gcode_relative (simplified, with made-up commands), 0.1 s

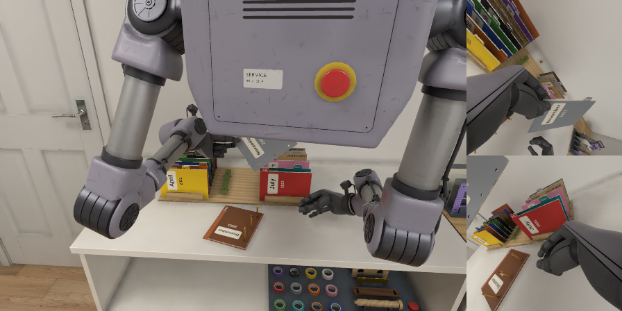R 352 -32 82, -19 86 -47, 98 14 -15, 4, tips 15 37 125, 21 57 125, 5 57 125, -12 57 122, -30 58 110. L 396 196 274, 44 -89 -14, -66 -43 61, 0, tips 15 -42 123, 21 -54 125, 5 -53 125, -12 -43 56, -28 -40 52. Base. Camera -479 -27 690, 86 23 -46, 25 -97 -2

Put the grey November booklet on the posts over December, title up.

T2 G91 G1 X-14.3 Y4.6 Z-6.8 A-2.8 B2.4 C2.0 S0.0
